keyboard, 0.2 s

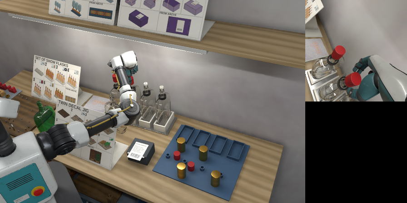R -213 1017 1414, 1 100 -1, -14 1 99, 44, tips 15 17 124, 24 76 125, 6 76 125, -10 41 65, -21 39 60. Base. Camera 1328, -5 65 76, 100 8 0

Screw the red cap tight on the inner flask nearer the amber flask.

> a1 w2 q6 x1
